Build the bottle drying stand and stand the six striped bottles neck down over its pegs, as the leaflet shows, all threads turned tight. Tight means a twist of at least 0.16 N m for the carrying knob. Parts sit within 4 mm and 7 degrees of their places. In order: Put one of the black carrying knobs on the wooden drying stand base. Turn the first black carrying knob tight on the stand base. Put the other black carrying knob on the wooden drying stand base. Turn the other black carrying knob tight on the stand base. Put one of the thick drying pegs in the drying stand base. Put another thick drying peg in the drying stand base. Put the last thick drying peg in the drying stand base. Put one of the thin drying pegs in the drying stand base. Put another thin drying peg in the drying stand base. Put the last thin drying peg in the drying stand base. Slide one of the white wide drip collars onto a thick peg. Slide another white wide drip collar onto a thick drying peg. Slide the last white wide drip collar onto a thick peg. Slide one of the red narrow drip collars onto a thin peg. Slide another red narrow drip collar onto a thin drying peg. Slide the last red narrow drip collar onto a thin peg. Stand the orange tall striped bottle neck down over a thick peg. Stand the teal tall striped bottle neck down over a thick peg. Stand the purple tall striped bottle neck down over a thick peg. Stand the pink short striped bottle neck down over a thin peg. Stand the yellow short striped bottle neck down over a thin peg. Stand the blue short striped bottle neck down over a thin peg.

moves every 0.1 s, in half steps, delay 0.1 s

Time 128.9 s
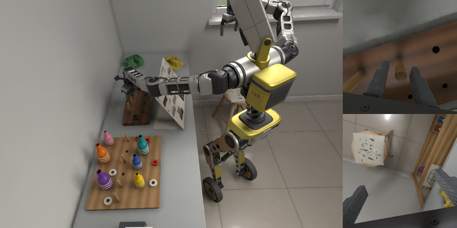C546 R590663587500600500414500450110e654619557 L419725505482598510548500588034e474658445

L501430471500494502500
L502446441499488504500
L502470412499482506500
L502486398499480506500
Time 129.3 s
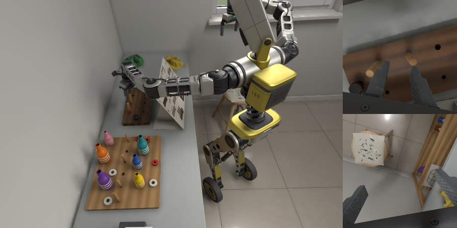C546 R590663587500600500414500450110e654619557 L419714496478597508543502590034e472654435

L501492394499480506500
L501494392499478508500
L503496392499478508500
L503496392499478506500
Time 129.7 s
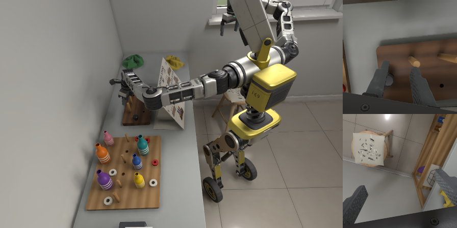C546 R590663587500600500414500450110e654619557 L420712473471596504527504596034e474650413

L503496392499478506500
L503496392499480508500
L503496390497480509500
L503496390497478509500
